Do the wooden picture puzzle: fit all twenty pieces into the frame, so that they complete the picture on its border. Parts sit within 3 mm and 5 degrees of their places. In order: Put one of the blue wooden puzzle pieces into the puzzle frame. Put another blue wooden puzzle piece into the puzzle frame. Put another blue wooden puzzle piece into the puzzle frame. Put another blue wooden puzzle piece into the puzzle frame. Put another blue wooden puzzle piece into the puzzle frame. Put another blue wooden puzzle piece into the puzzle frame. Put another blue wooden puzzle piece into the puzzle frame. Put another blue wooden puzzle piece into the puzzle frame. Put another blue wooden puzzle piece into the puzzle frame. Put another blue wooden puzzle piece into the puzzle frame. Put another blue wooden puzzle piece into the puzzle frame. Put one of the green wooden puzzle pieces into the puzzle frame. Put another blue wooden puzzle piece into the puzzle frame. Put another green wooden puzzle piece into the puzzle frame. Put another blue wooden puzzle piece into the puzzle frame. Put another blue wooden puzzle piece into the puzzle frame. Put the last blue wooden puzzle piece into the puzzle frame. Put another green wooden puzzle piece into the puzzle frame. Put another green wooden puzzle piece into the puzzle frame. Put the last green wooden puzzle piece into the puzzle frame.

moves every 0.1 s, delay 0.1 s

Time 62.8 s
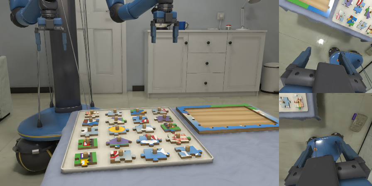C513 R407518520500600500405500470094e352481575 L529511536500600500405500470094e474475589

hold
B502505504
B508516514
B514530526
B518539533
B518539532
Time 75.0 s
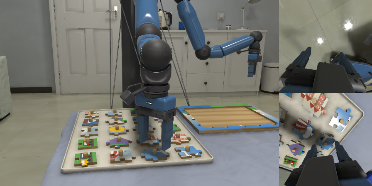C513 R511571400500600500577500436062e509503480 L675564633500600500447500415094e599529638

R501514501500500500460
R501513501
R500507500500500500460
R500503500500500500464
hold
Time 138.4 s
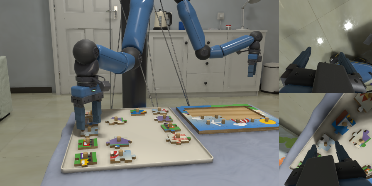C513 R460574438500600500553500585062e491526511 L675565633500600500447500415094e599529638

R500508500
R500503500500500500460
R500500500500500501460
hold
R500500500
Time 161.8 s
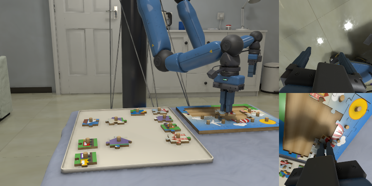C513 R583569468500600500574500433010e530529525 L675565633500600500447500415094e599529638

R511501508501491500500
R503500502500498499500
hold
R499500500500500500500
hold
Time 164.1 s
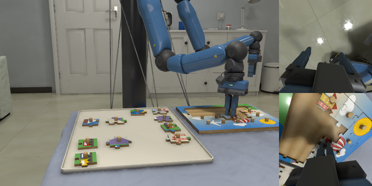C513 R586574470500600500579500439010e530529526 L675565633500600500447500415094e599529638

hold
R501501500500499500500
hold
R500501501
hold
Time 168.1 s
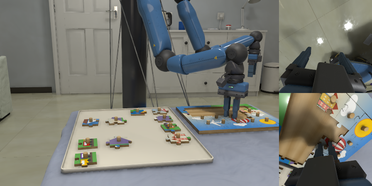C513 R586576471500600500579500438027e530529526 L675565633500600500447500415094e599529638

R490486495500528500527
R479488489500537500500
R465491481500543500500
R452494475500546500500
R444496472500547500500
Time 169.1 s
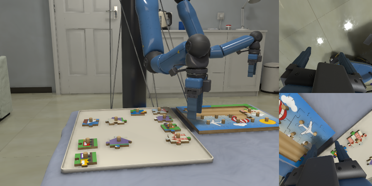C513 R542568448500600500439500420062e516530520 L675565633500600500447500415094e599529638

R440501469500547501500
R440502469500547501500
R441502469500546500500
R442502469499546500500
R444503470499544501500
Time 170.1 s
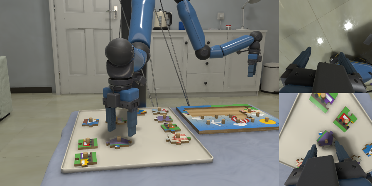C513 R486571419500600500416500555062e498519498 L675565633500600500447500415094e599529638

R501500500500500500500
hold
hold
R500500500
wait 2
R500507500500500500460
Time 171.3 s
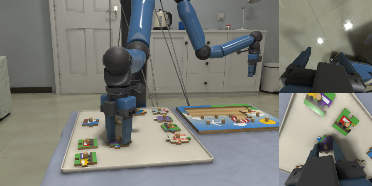C513 R486576419500600500417500556033e499519498 L675565633500600500447500415094e599529638

R500500500500500500467
hold
hold
hold
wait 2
R500491500500493500500
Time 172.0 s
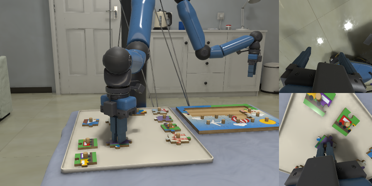C513 R486576419500600500417500556010e499519498 L675565633500600500447500415094e599529638

R501484501500483500500
R506483506500471500500
R514485513500462500500
R525489522500456500500
R534494529500453500500
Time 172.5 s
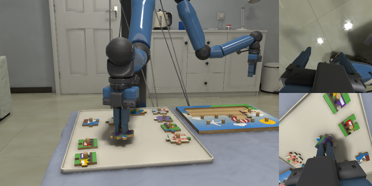C513 R491569423500600499400500509010e501523503 L675565633500600500447500415094e599529638

R540496534501453500500
R542497536501453500500
R542498537501452500500
R541498537501452500500
R542499536500453499500
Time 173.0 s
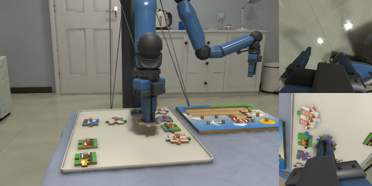C513 R511567440499600500426499432010e508530517 L675565633500600500447500415094e599529638

R542500536500453499500
R542501536499453500500
R542502536499452500500
R542503536500452500500
R542503536501453500500
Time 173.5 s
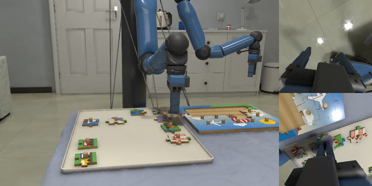C513 R537567463500600498518498402010e512535536 L675565633500600500447500415094e599529638

R540504535501455500500
R537505532501458500500
R529505525501468500500
R519504516501480500500
R509502507501490500500
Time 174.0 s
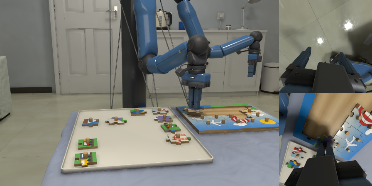C513 R555569478500600499578500437010e512535542 L675565633500600500447500415094e599529638

hold
R500500500
hold
hold
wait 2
R500505500
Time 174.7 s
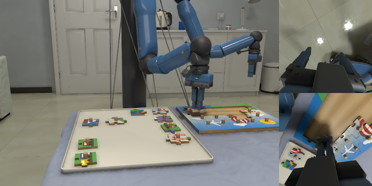C513 R557570480500600500583500444010e512535542 L675565633500600500447500415094e599529638

R500510500
R500509500
R500506500
R500505500
R500504500
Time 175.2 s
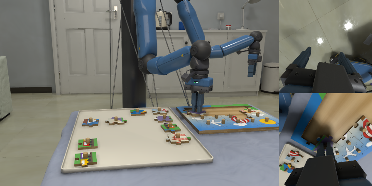C513 R557574480500600500583500444010e511535543 L675565633500600500447500415094e599529638

hold
hold
hold
R500502500
R500504500
R500503500
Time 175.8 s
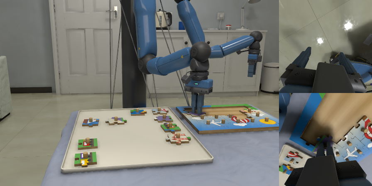C513 R557575480500600500583500444010e511535543 L675565633500600500447500415094e599529638

hold
hold
R500500500500499500510
hold
R500500500500500500500
hold
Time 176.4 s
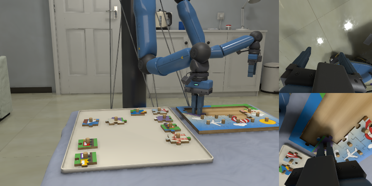C513 R557576480500600500583500445010e511535543 L675565633500600500447500415094e599529638

hold
hold
hold
hold
R500494500500500500540
R498488500500500500540
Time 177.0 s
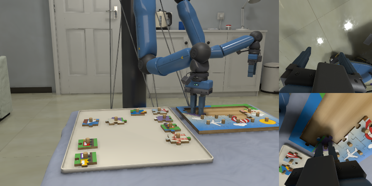C513 R557576480500600500583500445027e511535543 L675565633500600500447500415094e599529638

R490486498500500500527
R479486495500499500500
R464489490499498500500
R451493486499498499500
R443496485499498500500
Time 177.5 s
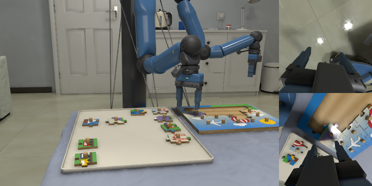C513 R545569477500600499584499446062e510535544 L675565633500600500447500415094e599529638

R440497484499497501500
R439500485
R439502485500498501500
R441504485501497501500
R446506486502497501500
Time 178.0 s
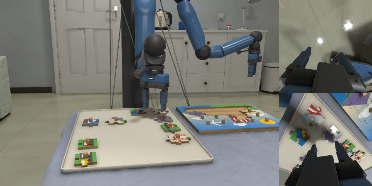C513 R512568468501600499587498450061e507536545 L675565633500600500447500415094e599529638

R458506489
R472505493500499501500
R486503496
hold
hold
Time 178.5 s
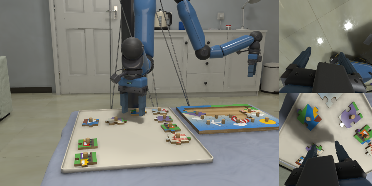C513 R495571464501600500588499453061e505535540 L675565633500600500447500415094e599529638

hold
B497498500
B490492500
B480484501
R498500500 B470476501
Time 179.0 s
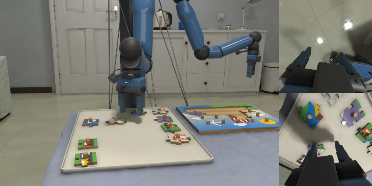C513 R492571464500600500588500453061e503535540 L672565633499600500447500415094e597529638

B463471500
B460469500
B462470501
B467473501
B474479501
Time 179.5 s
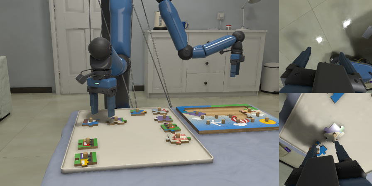C513 R464571461501600500588499453061e474535537 L643564630500600500447500415094e567529635

B484487500
B494495500
hold
hold
hold
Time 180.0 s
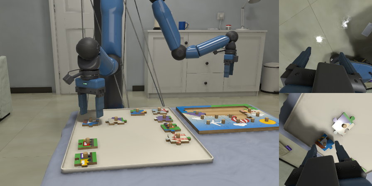C513 R459571460500600500588500453061e468535536 L638565630500600500447500415094e561529634

hold
hold
hold
hold
hold
R497507500500500500460
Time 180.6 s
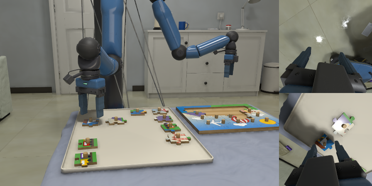C513 R459571460500600500588500453061e469535536 L638565630500600500447500415094e562529634

R495514501500500500460
R496513501500500500460
R499507500500500500460
R500503500500500500463
hold
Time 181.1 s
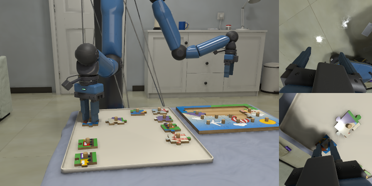C513 R457576460500600500588500453023e469535537 L638565630500600500447500415094e562529634

hold
hold
hold
hold
hold
R500491500500504500500
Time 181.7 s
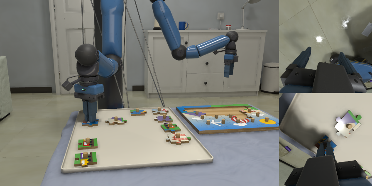C513 R457576460500600500588500453010e469535537 L638565630500600500447500415094e562529634

R501484500500508500500
R509483503499513500500
R520485507499519500500
R534489512499522500500
R547493515498522499500
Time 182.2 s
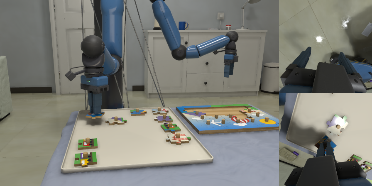C513 R466568463500600498571499429010e470535540 L638565630500600500447500415094e562529634

R554496518498522498500
R557497520499523498500
R558498520500523497500
R558499520500523497500
R558499520501523497500
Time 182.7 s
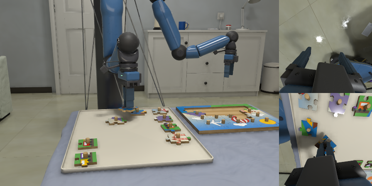C513 R497567474501600495534495406010e469536546 L638565630500600500447500415094e562529634

R559500520501523497500
R559501520502523498500
R558501520502523498500
R558502520502523499500
R558503520503523500500
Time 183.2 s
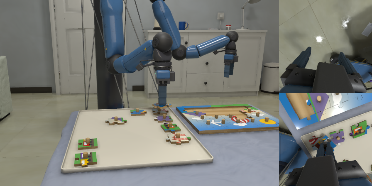C513 R530567485501600497490497401010e475535539 L638565630500600500447500415094e562529634

R556504520503522500500
R551504518502520500500
R539504513501515500500
R526503509501510500500
R513502504500505499500
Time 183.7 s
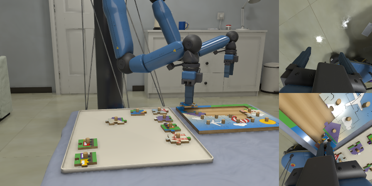C513 R552569493499600500460499408010e487533534 L638565630500600500447500415094e562529634

hold
hold
hold
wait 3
R501505500
R502510501500501500500
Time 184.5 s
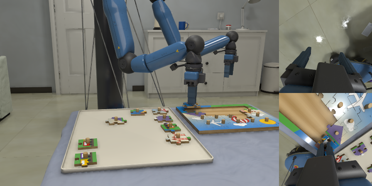C513 R554570494500600499458500409010e488533534 L638565630500600500447500415094e562529634

R502510501
R500508500
R500505500
R500503500
hold
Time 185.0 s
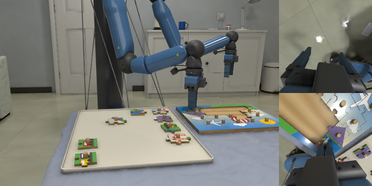C513 R555574494500600499457500410010e488533534 L638565630500600500447500415094e562529634

hold
hold
R500503500
R500505500
hold
R500501500
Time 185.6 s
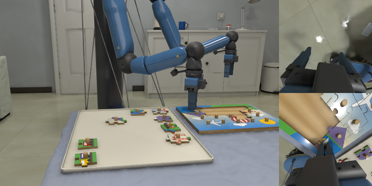C513 R555576494500600499457500410010e488533534 L638565630500600500447500415094e562529634

hold
hold
R500501500500499500510
hold
hold
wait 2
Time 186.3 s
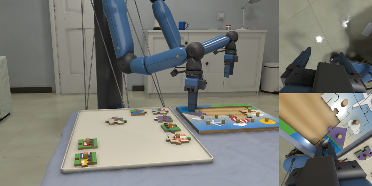C513 R555576494500600500458500409020e488533534 L638565630500600500447500415094e562529634

hold
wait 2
R500493500500500500540
R498487499500501500540
R493485495500502500540
R487486490500503500533
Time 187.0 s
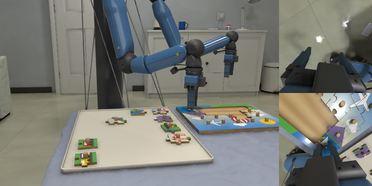C513 R554572493500600499457500410036e488533534 L638565630500600500447500415094e562529634

R477489482500505500500
R468492475500507500500
R463496471500509501500
R462499469500509501500
R463503470500508500500
